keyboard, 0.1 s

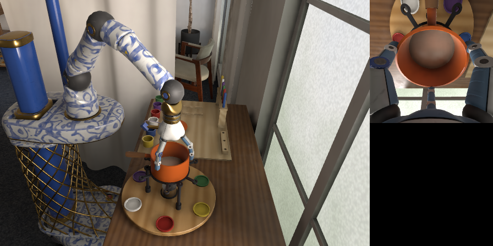R -21 627 758, 0 100 0, 55 0 84, 133, tips 0 -75 148, 66 37 146, -63 36 147. Base. Camera 840, 3 54 84, 100 -5 0

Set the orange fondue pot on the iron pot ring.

> z4 thumb 0 -8 -2 index 12 8 -2 middle -12 7 -2
